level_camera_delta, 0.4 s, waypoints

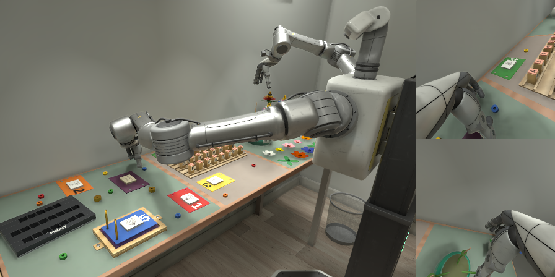R 290 251 1464, 0 100 0, -31 -1 95, 104, tips 9 -10 133, 25 112 135, 7 113 135, -11 113 131. L -258 538 1063, 23 97 7, 29 0 -96, 28, tips 15 -20 122, 16 -82 123, 7 -47 80, -11 -44 71. Base. Camera 569, 2 36 93, 100 -5 0

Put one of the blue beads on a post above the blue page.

R500500500500500500500 L504504500500500500496t500496500i500505500m500500500r500500500 B500500500
